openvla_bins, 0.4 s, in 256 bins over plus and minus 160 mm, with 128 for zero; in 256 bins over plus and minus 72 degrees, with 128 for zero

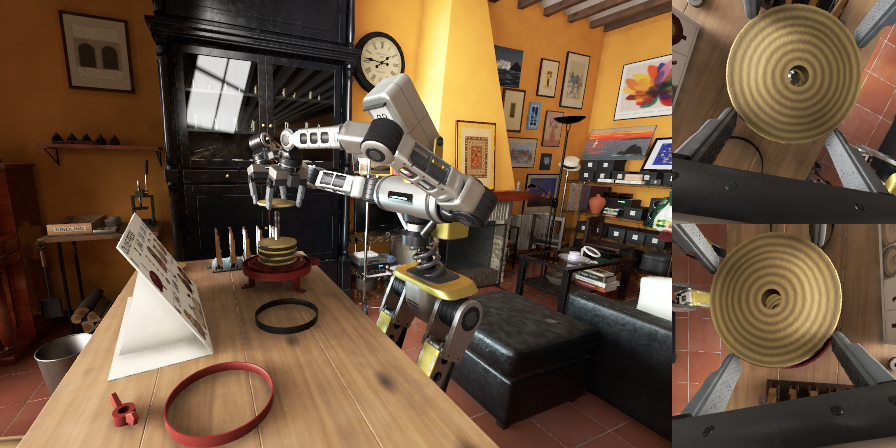R -229 -85 1081, 19 98 -9, -81 10 -58, 95. L -165 -64 994, -21 87 45, 81 -11 58, 95. Base. Camera 425, 2 -98 -20

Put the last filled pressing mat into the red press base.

126 127 130 128 128 128 218 126 127 131 128 128 128 218 128 128 128
